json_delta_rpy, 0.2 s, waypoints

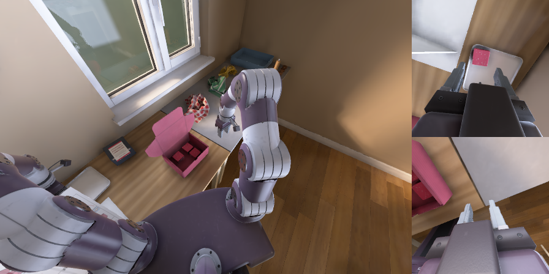R 426 -274 904, 1 -1 -100, 34 -94 1, 40. L 336 496 893, -16 13 -98, 68 73 -1, 68. Base. Camera 11 -23 1517, 55 -20 -81, -33 -94 0

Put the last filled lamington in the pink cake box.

{"right": {"position": {"x": -0.1, "y": -0.4, "z": 0.0}, "rotation": {"roll": 0.1, "pitch": 0.0, "yaw": 0.0}}, "left": {"position": {"x": -7.5, "y": 6.7, "z": -27.2}}}
